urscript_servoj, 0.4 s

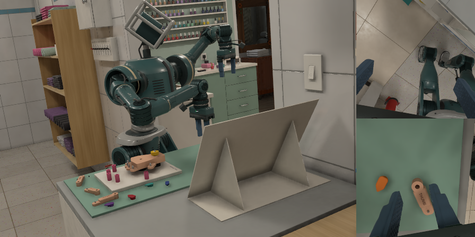R joints 73 36 -75 116 -100 101 4, 386 -111 72, 0 -1 -100, -96 29 0, 38. L joints -9 120 36 124 -51 92 -133, 307 281 278, 0 0 -100, 0 -100 0, 110. Torso joints 387. Base. Camera 1291 -1471 529, -59 78 -22, 81 58 -11
servoj([1.2769, 0.6226, -1.3129, 2.0260, -1.7529, 1.7547, 0.0762]) # right
rq_move(168) # right
servoj([-0.1597, 2.1029, 0.6353, 2.1692, -0.8937, 1.6007, -2.3172]) # left
rq_move(0) # left
set_torso([0.387])
set_base([0.000, 0.000, 0.0000])

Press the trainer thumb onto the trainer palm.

servoj([1.2701, 0.5607, -1.3435, 1.9868, -1.7895, 1.7312, -0.0446]) # right
servoj([-0.1594, 2.1018, 0.6349, 2.1691, -0.8939, 1.6007, -2.3177]) # left
set_base([0.000, 0.000, -0.0001])
